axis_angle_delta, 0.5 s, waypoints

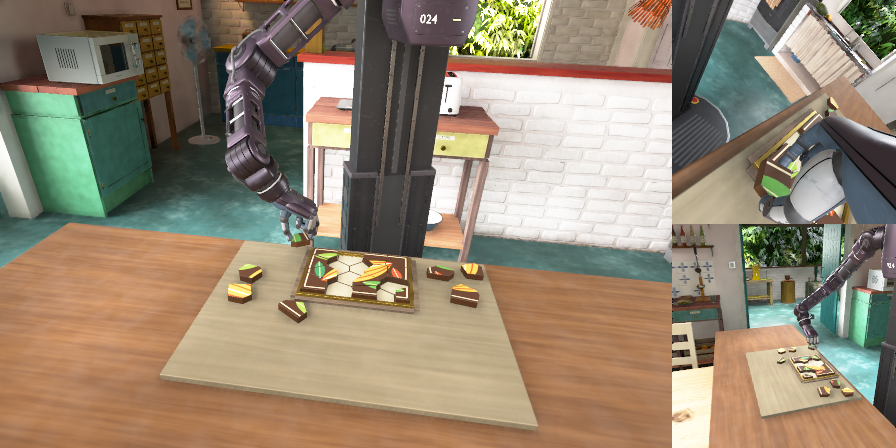R 271 -315 65, 0 0 -100, 4 100 0, 19, tips 13 17 104, 13 61 105, 5 38 54, -8 35 49, -18 35 44. Base. Camera 1005 -397 497, -86 18 -48, 19 98 4

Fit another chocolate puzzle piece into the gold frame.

position: 7.8 7.0 0.3; rotation: 0.02 -0.01 -1.00 18.0; gripper: 0.4; thumb: 0.1 0.9 -0.1; index: 0.0 -0.9 -0.2; middle: 0.0 0.0 0.0; ring: -0.1 0.1 -0.1; little: 0.0 0.1 -0.1
base: 0.0 0.0 0.0
